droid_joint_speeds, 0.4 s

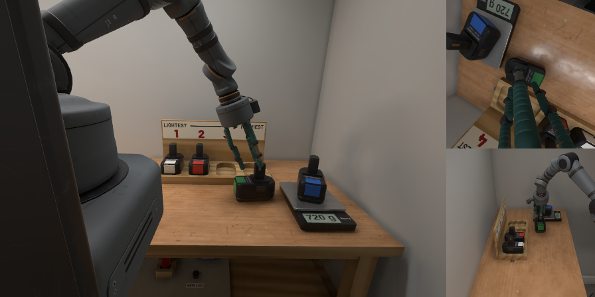R joints -42 86 44 94 -39 34 87, 477 -285 131, 2 -37 -93, -91 39 -18, 54. Torso joints 872. Base. Camera -136 -176 363, 95 -2 -30, -2 -100 2

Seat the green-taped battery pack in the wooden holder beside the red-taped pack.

[0.01, 0.01, 0.13, -0.06, -0.04, -0.08, 0.08, 0.58, 0.000, 0.000, 0.000, 0.000]
